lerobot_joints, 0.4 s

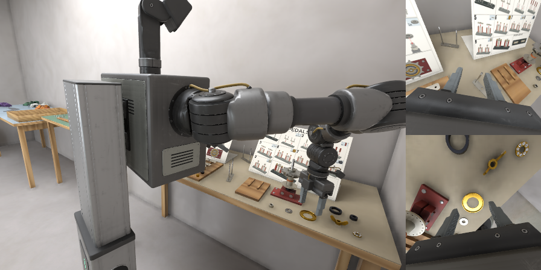R joints 100 43 -125 100 -61 3 -10, 513 -359 47, 0 0 -100, -42 -91 0, 69. L joints 92 25 -112 134 -60 -68 -16, 509 94 145, 76 -33 -57, -40 -92 0, 50. Torso joints 774. Base. Camera -235 -571 488, 64 72 -27, 76 -65 5
{"right_j1.pos": 100.4, "right_j2.pos": 43.0, "right_j3.pos": -125.3, "right_j4.pos": 99.5, "right_j5.pos": -61.3, "right_j6.pos": 2.9, "right_j7.pos": -10.1, "right_grip.pos": 63, "left_j1.pos": 91.7, "left_j2.pos": 24.8, "left_j3.pos": -111.8, "left_j4.pos": 134.5, "left_j5.pos": -59.8, "left_j6.pos": -68.3, "left_j7.pos": -16.5, "left_grip.pos": 45, "t1.pos": 773.7, "forward.pos": 0.0, "left.pos": 0.0, "turn_left.pos": 0.0}

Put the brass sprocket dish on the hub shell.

{"right_j1.pos": 100.5, "right_j2.pos": 43.0, "right_j3.pos": -125.3, "right_j4.pos": 99.6, "right_j5.pos": -61.3, "right_j6.pos": 2.9, "right_j7.pos": -10.0, "right_grip.pos": 63, "left_j1.pos": 67.3, "left_j2.pos": 32.9, "left_j3.pos": -92.3, "left_j4.pos": 130.3, "left_j5.pos": -20.9, "left_j6.pos": -68.0, "left_j7.pos": -81.5, "left_grip.pos": 45, "t1.pos": 773.9, "forward.pos": 0.0, "left.pos": 0.0, "turn_left.pos": 0.0}
